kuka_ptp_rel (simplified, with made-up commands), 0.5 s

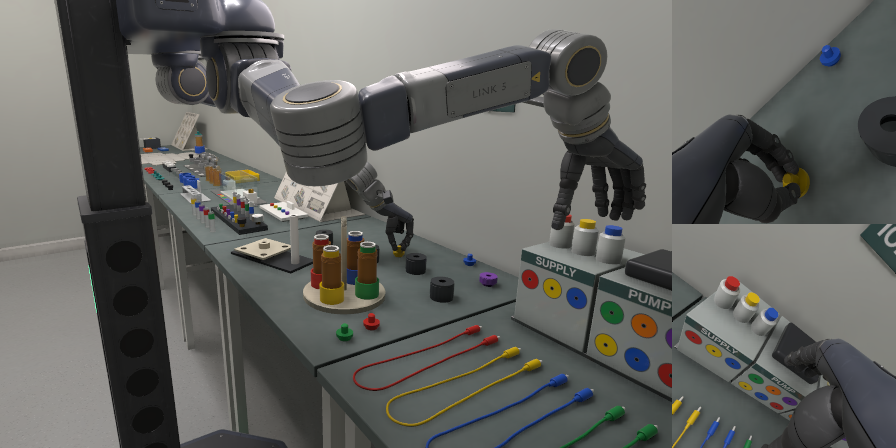R joints 91 80 -73 75 88 -68 -21, 451 -572 1063, 0 0 -100, 100 0 0, 96, tips 15 -12 123, 21 106 124, 4 106 125, -13 107 122, -28 104 102. L joints 9 77 -125 64 44 -38 86, 590 25 811, 0 0 -100, -99 14 0, 7, tips 15 -35 124, 24 -56 125, 6 -56 125, -10 -40 61, -21 -39 55. Torso joints 637. Base. Camera -179 -942 1245, 48 83 -29, 86 -51 -1

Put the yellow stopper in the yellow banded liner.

R: PTP_REL {A1 0.06, A2 -0.04, A3 0.00, A4 0.04, A5 0.00, A6 0.01, A7 -0.03}
L: PTP_REL {A1 2.01, A2 7.22, A3 1.36, A4 8.27, A5 4.45, A6 -4.18, A7 -0.78}
L: GRIP(0.0)
L: SET_middle({middle_x -0.8, middle_y 1.0, middle_z 0.2})
L: SET_ring({ring_x 0.2, ring_y -0.8, ring_z -3.5})
L: SET_little({little_x -1.0, little_y -1.1, little_z -2.7})
